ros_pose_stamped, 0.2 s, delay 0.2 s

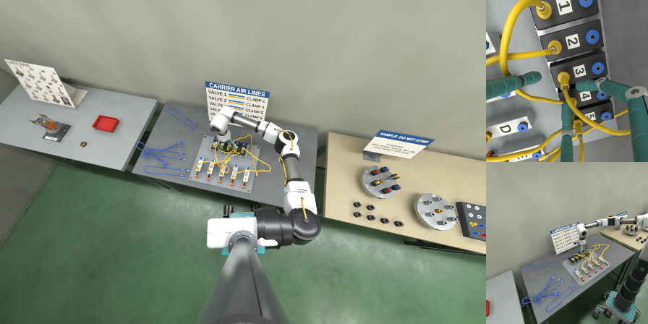R 551 77 115, 5 -8 -100, 50 -86 10, 45, tips 0 -46 199, 18 10 199, -17 10 199. Base. Head -2 69. Camera 34 -6 1142, 36 -1 -93, -4 -100 0
pose: {position: {x: 0.5510, y: 0.0774, z: 0.1150}, orientation: {x: 0.964, y: 0.261, z: 0.011, w: 0.047}}
gripper: {position: 0.0447}
thumb: {thumb_x: 0.0000, thumb_y: -0.0463, thumb_z: 0.1992}
index: {index_x: 0.0175, index_y: 0.0104, index_z: 0.1992}
middle: {middle_x: -0.0170, middle_y: 0.0097, middle_z: 0.1993}
base: {forward: 0.0000, left: 0.0000, turn_left: 0.000}
head: {pan: -0.037, tilt: 1.200}

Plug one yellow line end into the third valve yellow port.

pose: {position: {x: 0.5512, y: 0.0775, z: 0.1140}, orientation: {x: 0.964, y: 0.261, z: 0.012, w: 0.047}}
gripper: {position: 0.0452}
thumb: {thumb_x: 0.0000, thumb_y: -0.0468, thumb_z: 0.1988}
index: {index_x: 0.0176, index_y: 0.0105, index_z: 0.1991}
middle: {middle_x: -0.0176, middle_y: 0.0100, middle_z: 0.1994}
